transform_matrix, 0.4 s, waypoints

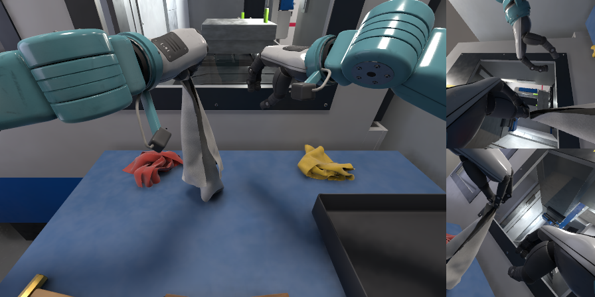R 614 -75 310, 44 25 -86, 76 40 50, 30, tips 15 24 124, 21 69 125, 4 70 125. L 602 68 362, 86 14 -50, -43 71 -55, 0, tips 14 -44 125, 21 -51 126, 5 -50 125. Base. Head 0 36. Camera 203 0 468, 81 0 -58, 0 -100 0
right matrix: -0.473 0.763 0.441 0.614 0.881 0.404 0.246 -0.075 0.010 0.505 -0.863 0.310; gripper: 0.030; thumb: 0.015 0.024 0.124; index: 0.021 0.069 0.125; middle: 0.004 0.070 0.125
left matrix: -0.282 -0.433 0.856 0.602 -0.687 0.714 0.135 0.068 -0.670 -0.550 -0.499 0.362; gripper: 0.000; thumb: 0.014 -0.044 0.125; index: 0.021 -0.051 0.126; middle: 0.005 -0.050 0.125
base: 0.000 0.000 0.000
head: -0.001 0.621

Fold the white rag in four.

right matrix: -0.485 0.785 0.385 0.611 0.870 0.389 0.303 -0.087 0.088 0.482 -0.872 0.303; middle: 0.004 0.071 0.125
left matrix: -0.323 -0.481 0.815 0.600 -0.750 0.655 0.090 0.068 -0.578 -0.582 -0.573 0.366; thumb: 0.019 -0.078 0.109; index: 0.018 -0.029 0.115; middle: 0.005 -0.041 0.120
